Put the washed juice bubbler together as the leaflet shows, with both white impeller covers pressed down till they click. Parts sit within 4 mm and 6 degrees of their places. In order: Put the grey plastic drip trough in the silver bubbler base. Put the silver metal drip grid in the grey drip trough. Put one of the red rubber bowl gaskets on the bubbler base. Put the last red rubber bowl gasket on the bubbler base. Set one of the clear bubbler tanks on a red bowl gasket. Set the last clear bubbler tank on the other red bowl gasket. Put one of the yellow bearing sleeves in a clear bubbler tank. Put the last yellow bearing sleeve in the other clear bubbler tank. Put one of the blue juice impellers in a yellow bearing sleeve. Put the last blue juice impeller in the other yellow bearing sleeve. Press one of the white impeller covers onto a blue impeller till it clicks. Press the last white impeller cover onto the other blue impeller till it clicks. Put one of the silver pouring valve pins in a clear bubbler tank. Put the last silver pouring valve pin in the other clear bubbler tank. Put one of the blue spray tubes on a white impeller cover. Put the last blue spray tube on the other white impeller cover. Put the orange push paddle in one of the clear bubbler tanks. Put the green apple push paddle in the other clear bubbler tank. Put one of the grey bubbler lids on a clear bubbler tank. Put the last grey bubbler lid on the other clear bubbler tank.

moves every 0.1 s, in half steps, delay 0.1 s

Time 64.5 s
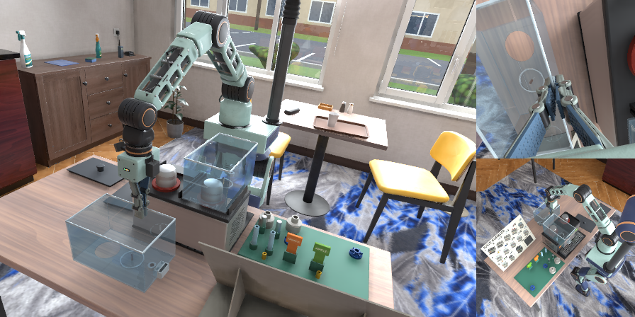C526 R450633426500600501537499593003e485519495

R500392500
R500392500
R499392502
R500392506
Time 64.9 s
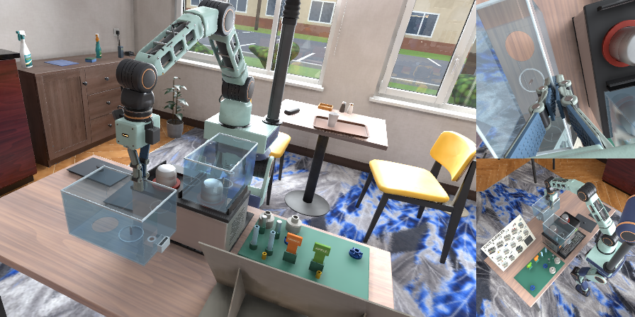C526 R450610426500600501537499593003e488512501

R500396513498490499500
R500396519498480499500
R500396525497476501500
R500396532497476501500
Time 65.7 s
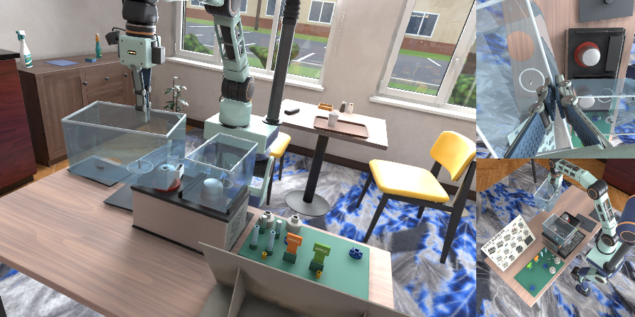C526 R450567438501600501508499600003e491500517

R500474544497466501500
R500484538500466500500
R500492538500464500500
R499494540498464499500
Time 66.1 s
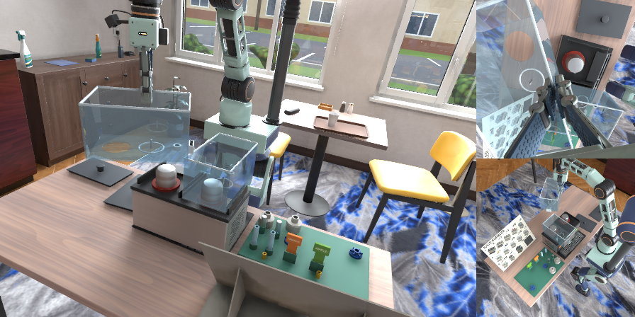C526 R450562447500600501480499598003e493496525

R500496544498466499500
R502498545498466499500
R501500547498466499500
R501500547498464499500
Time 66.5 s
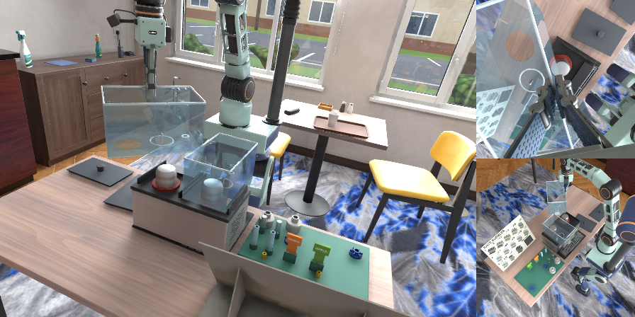C526 R451563457500600501454500589003e496492534

R501502549498464499500
R501502547498464499500
R499500546500464500500
R500500544501466498500
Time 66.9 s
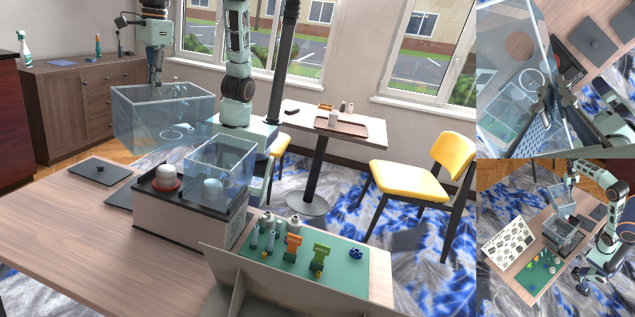C526 R451564467499600500431500573003e499490542

R501504542499464497500
R501506536498466499500
R501508530500466500500
R499512527501466498500
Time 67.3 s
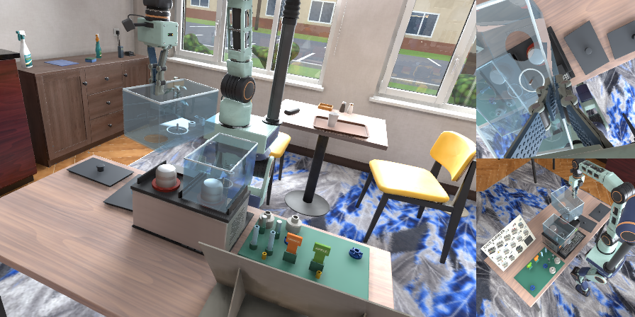C526 R451565476499600500414499551003e502488548

R500536532499476497500
R501558536
R503572524
R501576509501500496500
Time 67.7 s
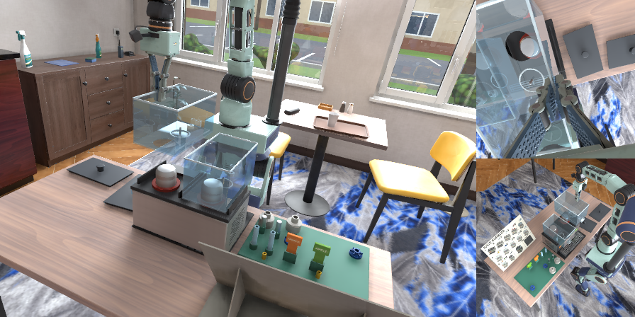C526 R450575483499600499408499538003e504488551

R500562500
R500546500
R502522501
R502508501
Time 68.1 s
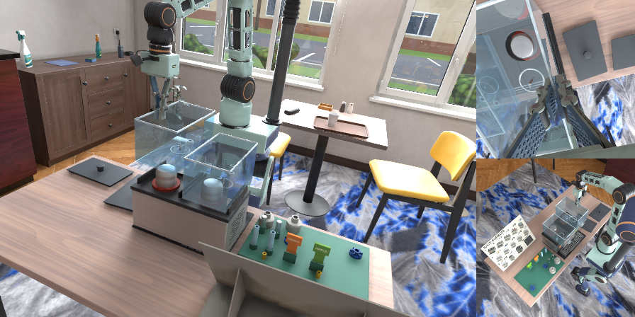C526 R450588483500600501408499538003e502488548

hold
hold
hold
hold
R499508502497498495500
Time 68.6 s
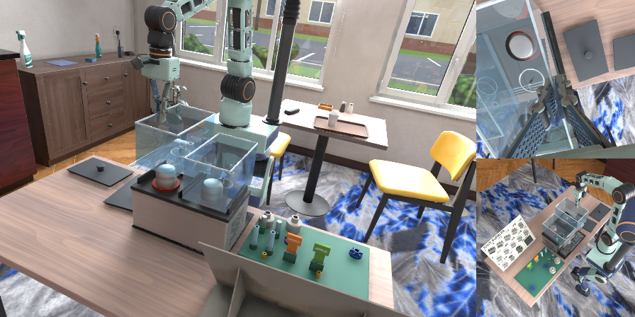C526 R451589483500600501408499538003e502488548

R499520504496498492500
R499522504
R499520502
R500526500499500497500
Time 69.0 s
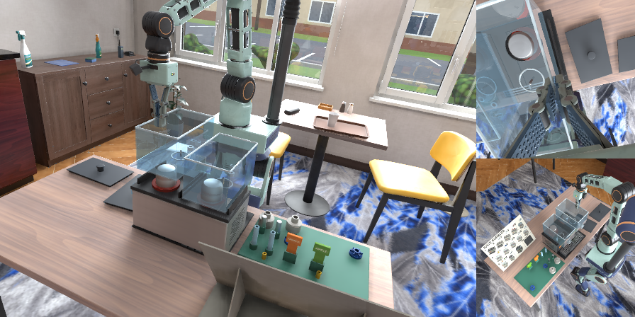C526 R450594484502600499407502537003e500489546

R500534500
R500538500
R502538501
R502530501
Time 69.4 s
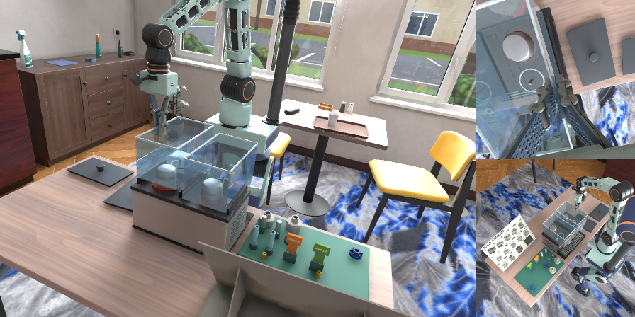C526 R450603483502600499407503537003e498490543

R502522501
R500510500
hold
hold
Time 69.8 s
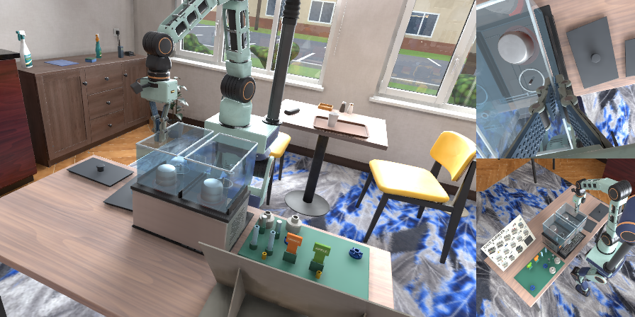C526 R450606484503600499407503537003e497490542

R500502500500500500516
hold
hold
hold
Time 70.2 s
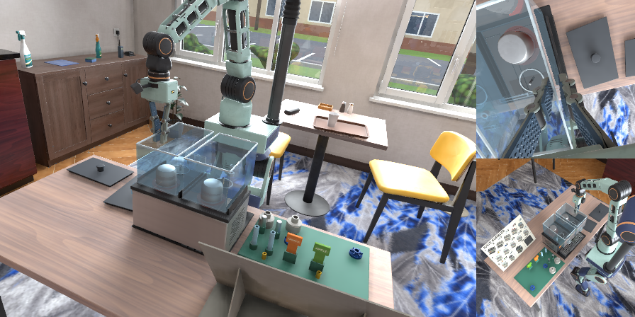C526 R450606483502600499407503537022e497490542

hold
hold
R500486500
R500462500
R503438499
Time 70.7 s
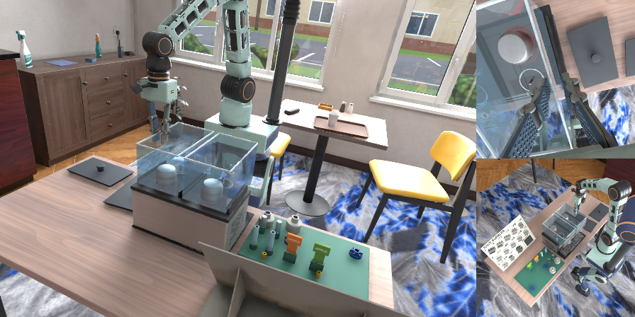C526 R450604483503600499407503537022e498489543

R507420498
R528432484
R564466465
R590494452
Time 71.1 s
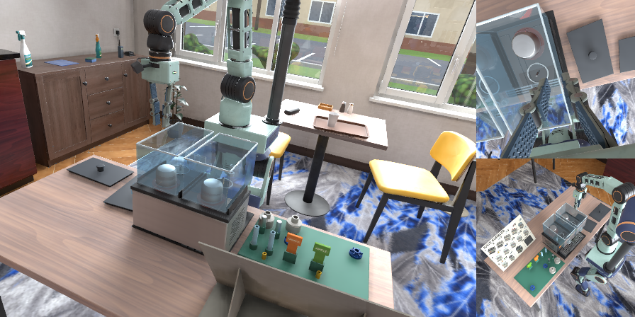C526 R455589481502600498407503538022e503488548

R597502448
R599502449500500500500
R595502449
R595500447500500500500
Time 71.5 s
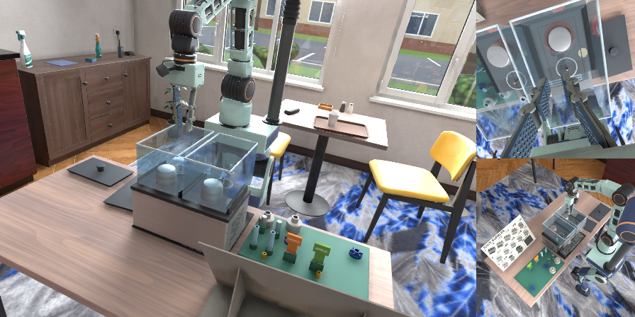C526 R476590470502600499407502537022e505488546

R595500447
R597500448
R595502449
R595502447
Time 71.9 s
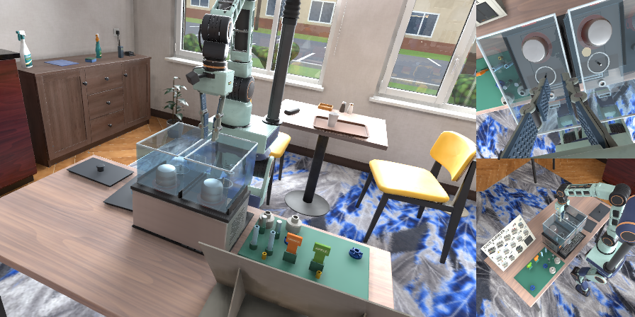C526 R497589459501600499407501538022e506489540

R595502447500500500500
R594504451e499514451
R595512449
R588524451
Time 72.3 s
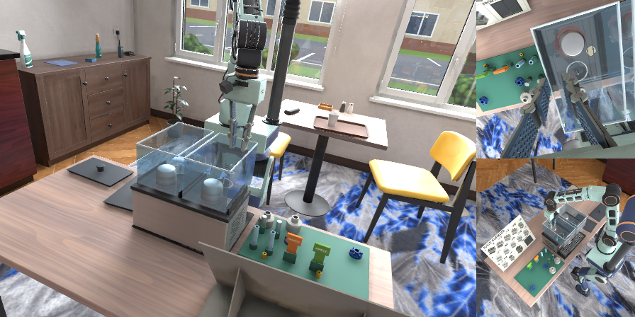C526 R518590448501600500407500538022e507493528

R587538453
R585552454
R577560458
R572566461500500500503
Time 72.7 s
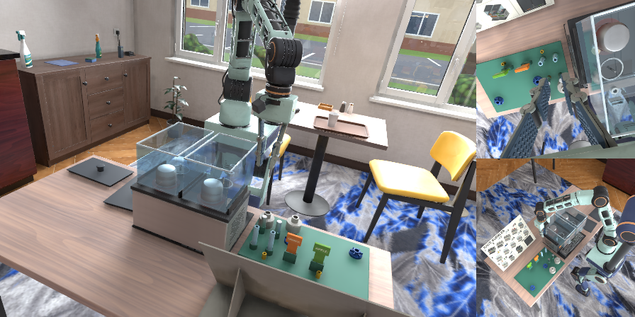C526 R537600437501600500407500538022e511499513

R575568459
R575568459498500499500
R574568461
R572568461
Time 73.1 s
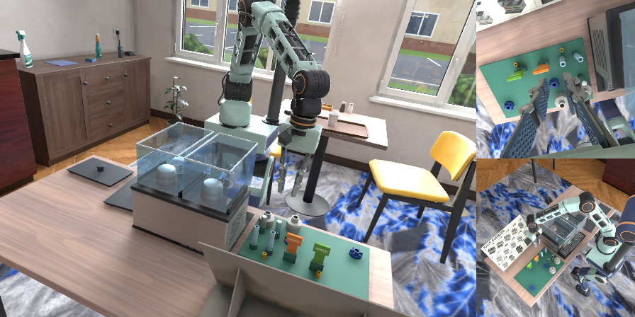C526 R553614429500600501407500538025e519510499

R573570459
R573570459
R570568460
R566574465498500499500
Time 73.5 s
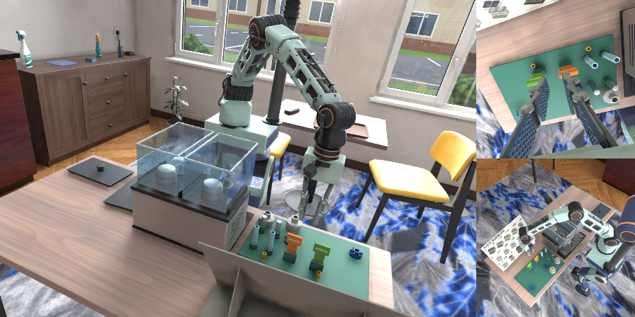C526 R569629420500600501407500538025e530526487

R552580471
R535584478
R520586485
R508578494498500499500
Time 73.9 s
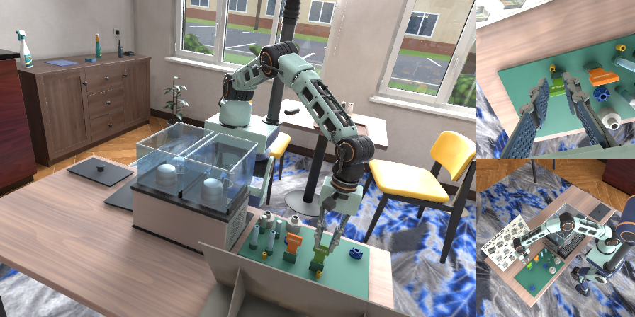C526 R580647415500600501407500538025e537541481

R503560497
R500538500
hold
R498500499
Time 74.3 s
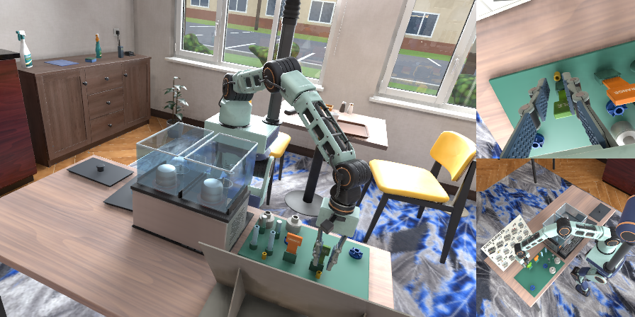C526 R581659414500600501407500538025e539546479

hold
hold
R500518500
R499536502
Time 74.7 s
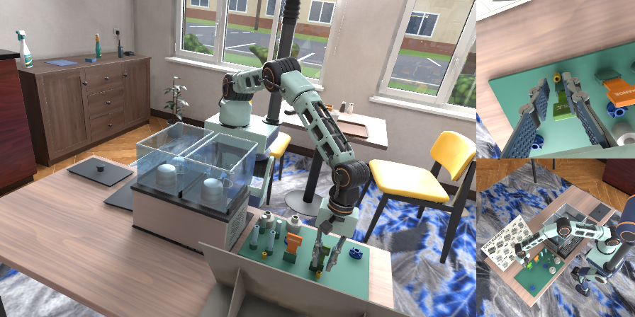C526 R581659414500600500407500538025e539547479

R497544501
R498540499
R500530500
R502524501
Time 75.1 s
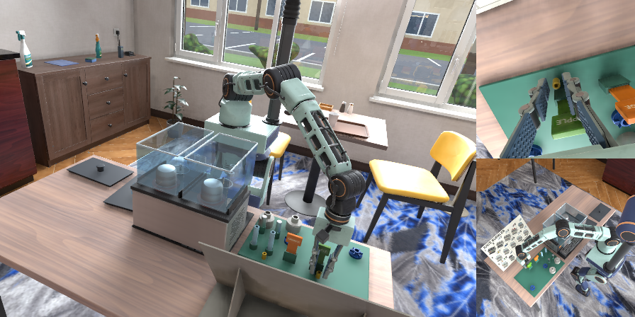C526 R580667414500600501407500538025e540552477

R500512500
hold
hold
R500500500499500502475
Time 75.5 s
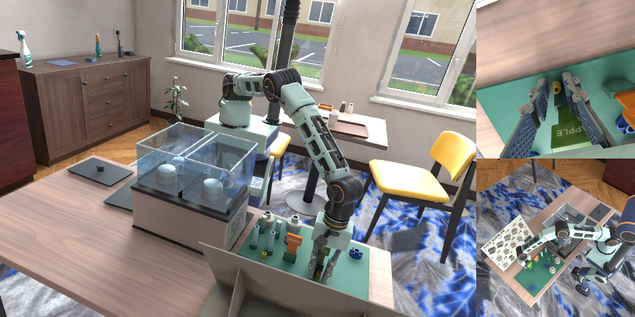C526 R580670415500600500407500538025e540553477

hold
hold
hold
hold
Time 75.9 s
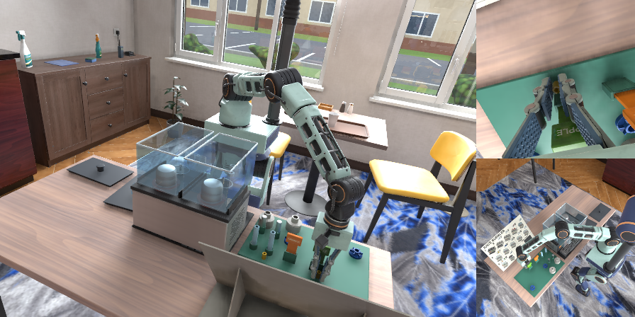C526 R580670415499600500407499538012e540553477

hold
hold
hold
R500478500
R500452500e484470505
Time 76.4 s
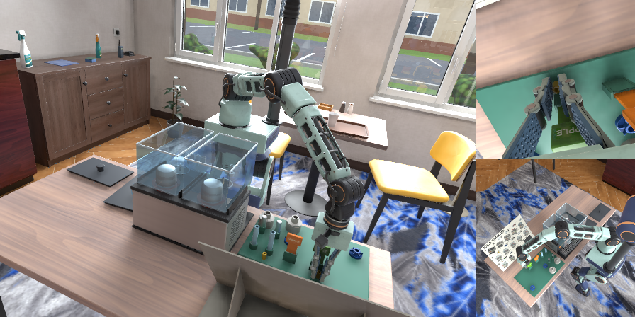C526 R580668415499600500407499538012e540552478

R501426498e484458509
R497412501
R496402505
R489396509
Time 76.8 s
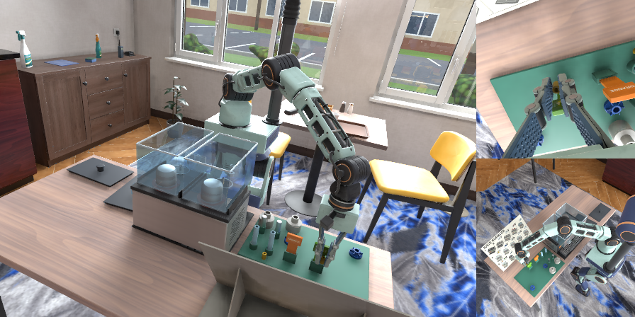C526 R580650415500600499407500538012e537540481

R470400520
R452412530
R439422539
R430430546
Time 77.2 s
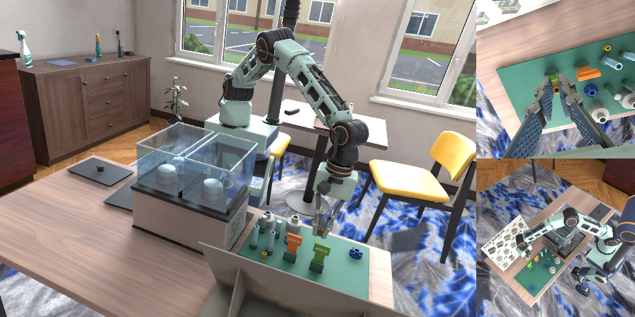C526 R571630421500600499407500538012e529523489

R427434549503500499500
R427436549
R427436549
R427436547
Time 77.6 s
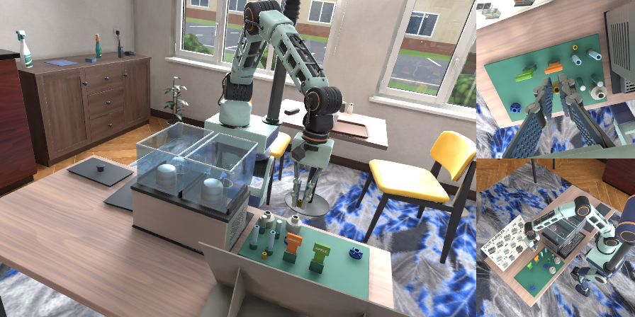C526 R555616431501600499407501538012e518507503

R427436547
R427436547
R427436549
R427438549
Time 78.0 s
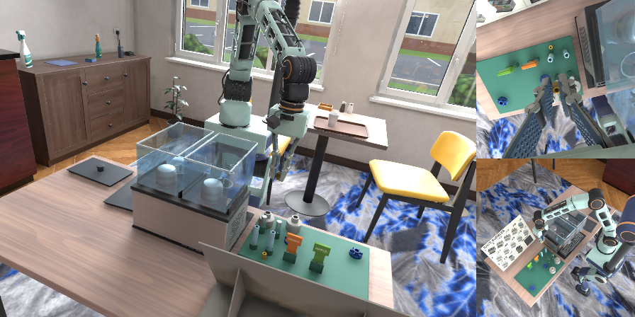C526 R539602442501600499407501538012e511497519

R425440549
R424446551
R417462554
R414482556
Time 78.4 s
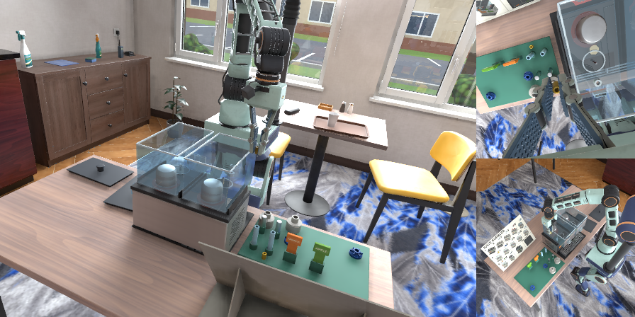C526 R522590454500600499407501538012e509490536

R417510554
R425536549
R449564534
R471580518
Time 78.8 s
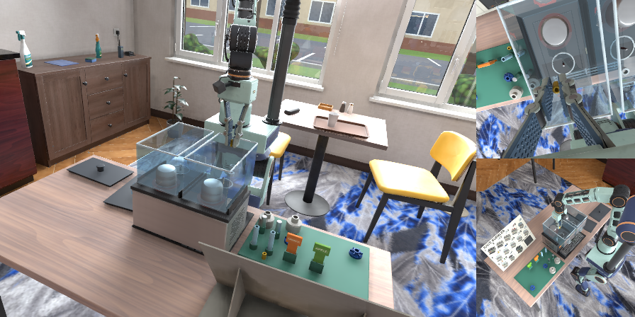C526 R506597464501600500407501538012e508489543

R487590508
R497584501
R502570501
R500550500
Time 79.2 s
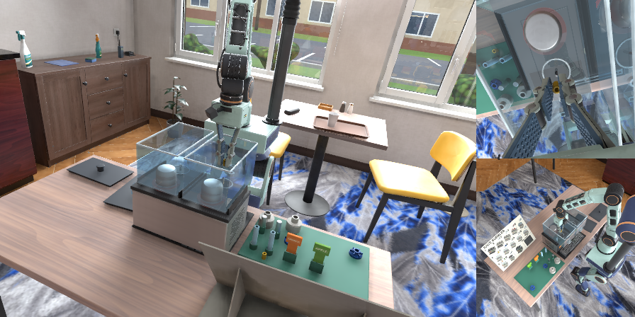C526 R505615465500600501407500538012e505491534

R500528500
R500512500
hold
R500500500
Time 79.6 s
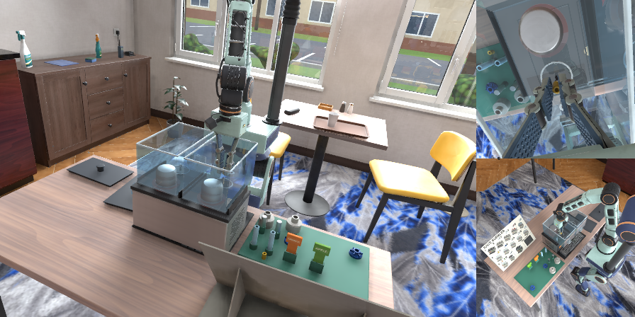C526 R505619465500600500407500538012e504492531

R500500500
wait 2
R500504500500498500500
R500510500499496502500
R500512500499496502500
R502510501500496500500
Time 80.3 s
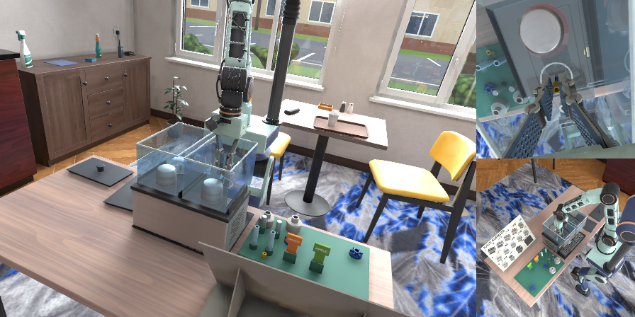C526 R505621465499600500407499536012e504492530

R500510500500496500500
R500510500500494500500
R500508500
R500508500500496500500
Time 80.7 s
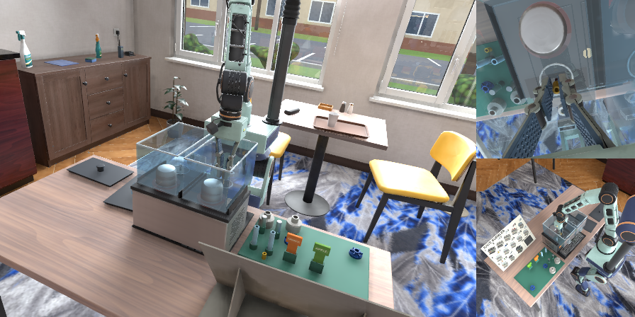C526 R505623465499600500405500532012e504493529

hold
hold
hold
R499512502
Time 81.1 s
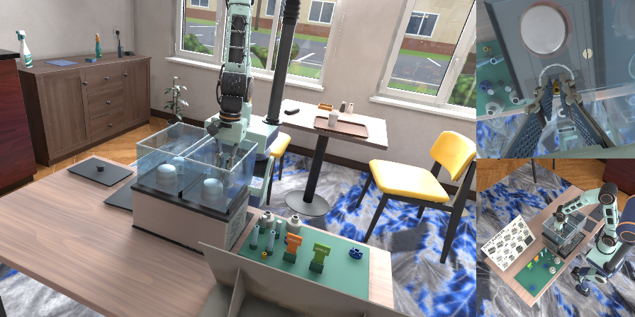C526 R505624465499600500405500531012e504493528

R499524502
R500524500
R500516500500500500512
R500508500
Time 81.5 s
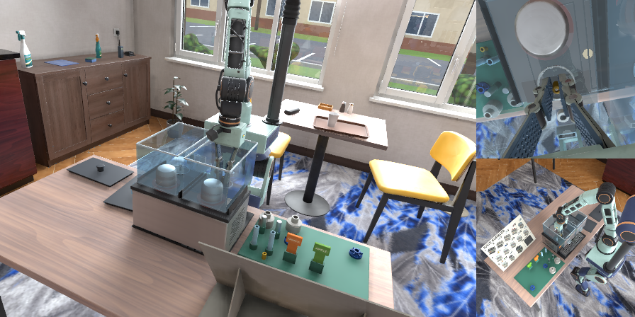C526 R505628465500600500405500531013e503494525

hold
R500500500
R500496500
R500478500
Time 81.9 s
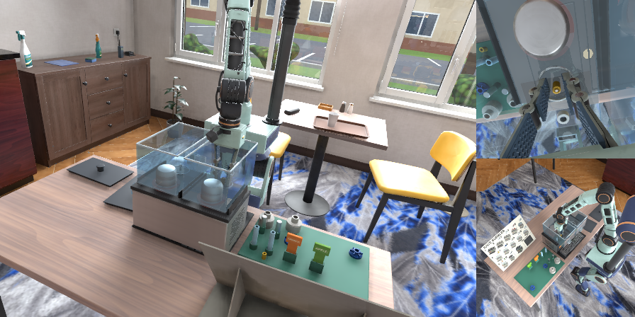C526 R505628465500600500405500531024e503494525

R500456500
R501434498
R501416498
R500406500
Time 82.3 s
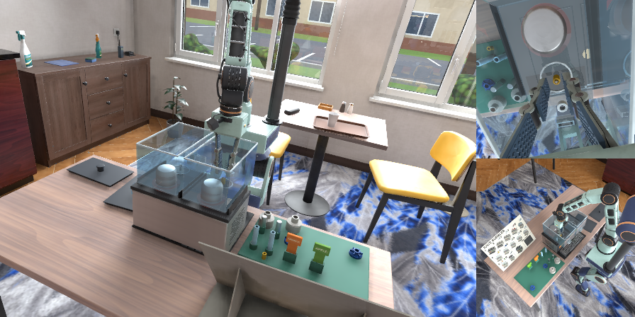C526 R505614465499600500405500531024e505491535

R500406500
R500408500
R500418500
R500438500
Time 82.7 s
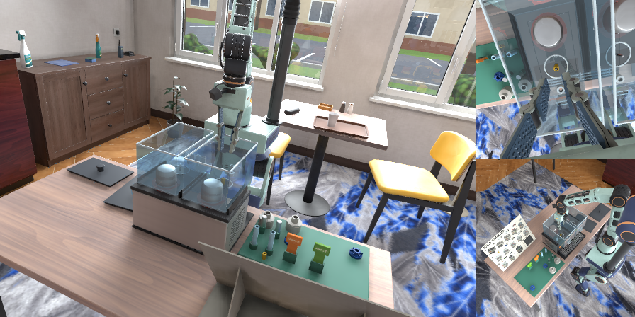C526 R505595465499600499405500531024e509488545

R500458500
R500478500
hold
hold
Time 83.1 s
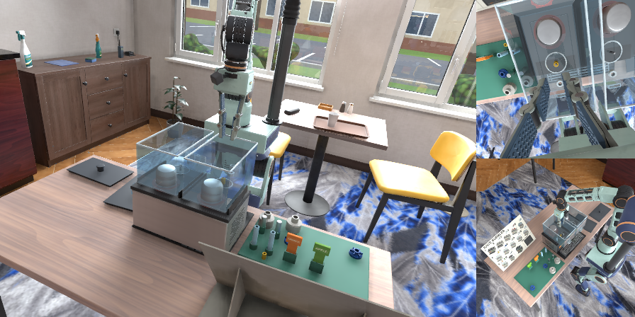C526 R505589465499600500405500531024e509488547

hold
B499501500
B491503500
B478506500
B464510500
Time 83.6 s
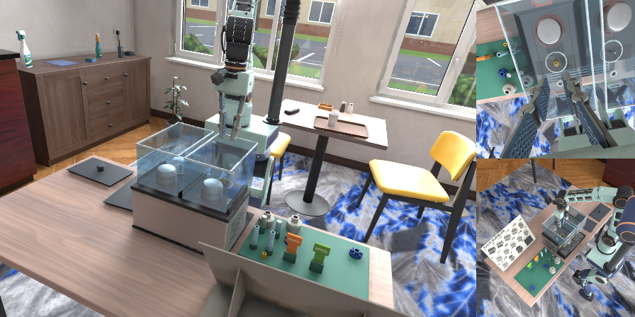C526 R506589466500600500405500531024e512488550

B453514500
B447516500
B449515500
B456513499
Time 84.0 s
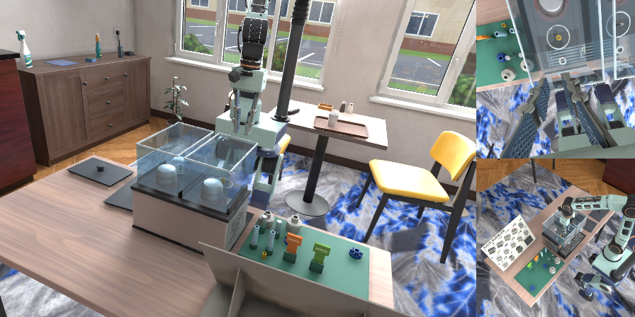C526 R520589483499600500405500531024e526488568

B469509499
B484505500
hold
hold
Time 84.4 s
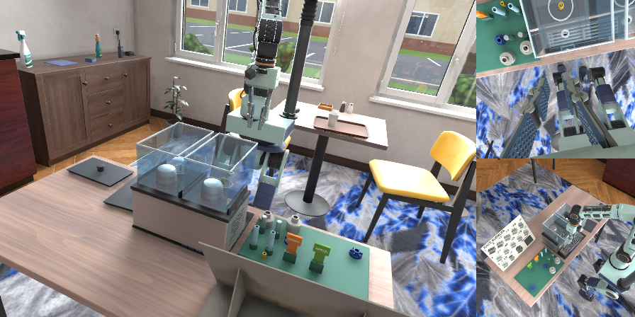C526 R527589493499600500405499531024e532488575

hold
hold
hold
hold
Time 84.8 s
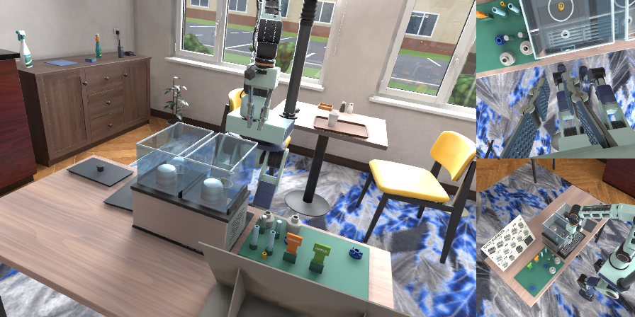C526 R527589493499600500405499531024e531488575

R505500478500502500500
R511502453500504500500
R518504428500506500500
R520504416500508500500
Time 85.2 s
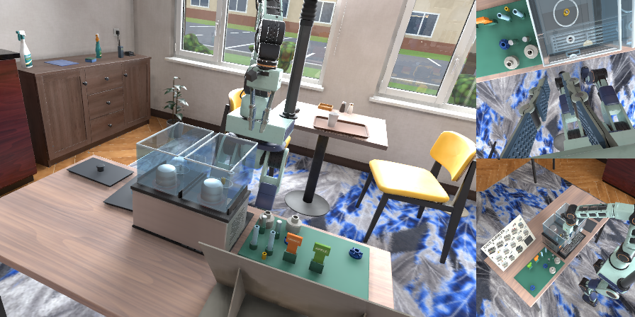C526 R529589484499600500406499534024e529490566

R522510408500508500500
R523522406498508499500
R520538414498508499500
R518554420498508499500
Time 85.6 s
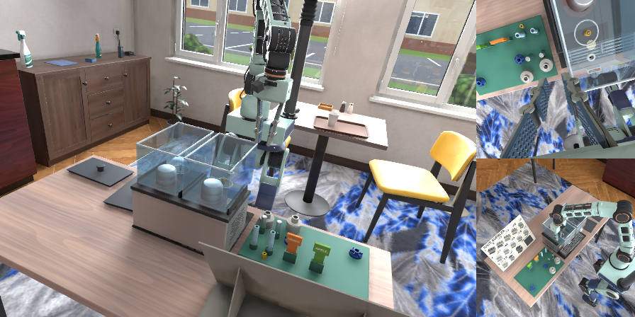C526 R534594464500600501408499540024e527497547

R515570429498506499500
R513580441498504499500
R513584448497504501500
R513586448497506501500
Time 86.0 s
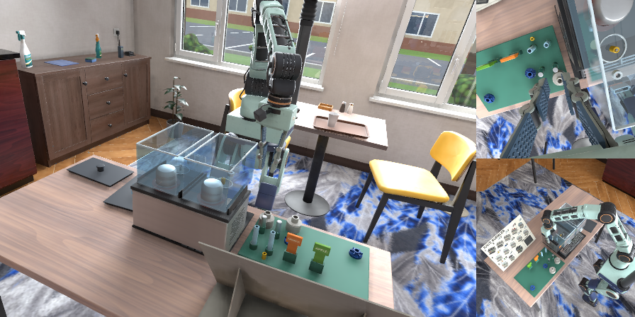C526 R537610450500600501410499543024e527508530

R511586449
R510586451496504499500
R511588449496504499500
R513588449498504499500
